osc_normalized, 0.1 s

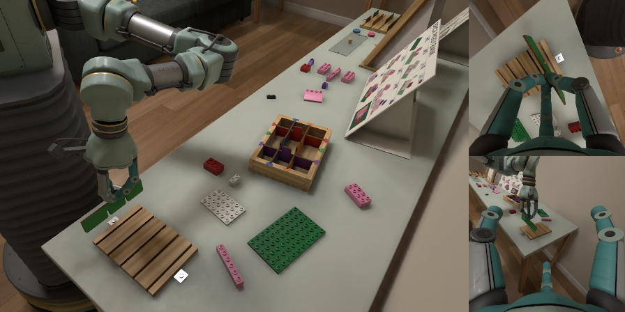R 416 -127 252, 30 95 -7, 92 -31 -26, 142, tips 0 -82 147, 71 41 147, -71 41 147. L 438 188 119, 10 -19 -98, -89 -45 0, 0, tips 0 9 146, 5 -5 146, -5 -5 144. Base. Camera 929 210 642, -65 33 -68, 43 90 3

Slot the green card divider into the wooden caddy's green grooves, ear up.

[0.000, 0.000, 0.000, 0.000, 0.000, 0.000, -1.00, 0.000, 0.000, 0.000, 0.000, 0.000, 0.000, 0.000, 0.000, 0.000, 0.000, 0.000, 0.000, 0.000, 0.000, 0.000, 0.39, 0.000, 0.000, 0.000, 0.000, 0.000, 0.000, 0.000, 0.000, 0.000, 0.000, 0.000, 0.000]
